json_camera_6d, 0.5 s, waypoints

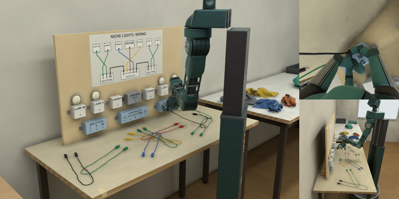R 119 72 2182, -35 54 76, -59 -76 26, 21, tips 0 29 105, 12 7 149, -12 7 149. Base. Camera 735, -1 -96 -28
{"arm": {"position": [0.119, 0.072, 2.182], "rotation": [-0.723, 0.360, -0.590, -0.594, -0.760, 0.264], "gripper": 0.021, "thumb": [0.000, 0.029, 0.105], "index": [0.012, 0.007, 0.149], "middle": [-0.012, 0.007, 0.149]}, "base": [0.000, 0.000, 0.000]}

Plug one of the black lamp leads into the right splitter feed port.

{"arm": {"position": [0.112, 0.070, 2.189], "rotation": [-0.722, 0.360, -0.591, -0.594, -0.760, 0.263], "gripper": 0.006, "thumb": [0.000, 0.029, 0.105], "index": [-0.006, -0.004, 0.137], "middle": [0.006, -0.004, 0.137]}, "base": [0.000, 0.000, 0.000]}
